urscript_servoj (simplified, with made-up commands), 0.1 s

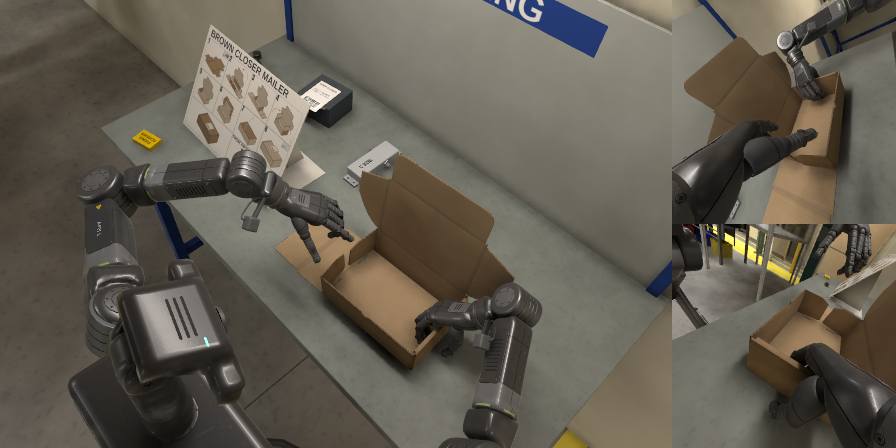R joints 69 17 -55 56 96 -99 -62, 504 -87 25, -27 -6 -96, -22 98 0, 40, tips 15 20 124, 21 74 125, 4 75 126, -12 75 122, -28 77 110. L joints 68 70 -53 121 87 -60 3, 438 218 153, 10 -10 -99, -69 71 -14, 27, tips 76 -57 105, 18 -121 116, 4 -77 121, -15 -89 120, -36 -90 103. Torso joints 279. Base. Camera 20 -314 1107, 40 45 -80, 75 -66 0
right: servoj([1.2030, 0.3042, -0.9526, 0.9753, 1.6732, -1.7200, -1.0904])
right: rq_move(149)
right: set_thumb([0.015, 0.020, 0.124])
right: set_index([0.021, 0.074, 0.125])
right: set_middle([0.004, 0.075, 0.126])
right: set_ring([-0.012, 0.075, 0.122])
right: set_little([-0.028, 0.077, 0.110])
left: servoj([1.1797, 1.2187, -0.9314, 2.1071, 1.5225, -1.0478, 0.0461])
left: rq_move(182)
left: set_thumb([0.076, -0.057, 0.105])
left: set_index([0.018, -0.121, 0.116])
left: set_middle([0.004, -0.077, 0.121])
left: set_ring([-0.015, -0.089, 0.120])
left: set_little([-0.036, -0.090, 0.103])
set_torso([0.279])
set_base([0.000, 0.000, 0.0000])

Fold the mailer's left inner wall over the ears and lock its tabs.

right: rq_move(147)
right: set_thumb([0.015, 0.019, 0.124])
left: rq_move(70)
left: set_thumb([0.018, 0.011, 0.124])
left: set_index([0.015, -0.106, 0.124])
left: set_middle([0.006, -0.044, 0.079])
left: set_ring([-0.010, -0.040, 0.067])
left: set_little([-0.021, -0.039, 0.062])
set_base([0.000, 0.000, 0.0001])
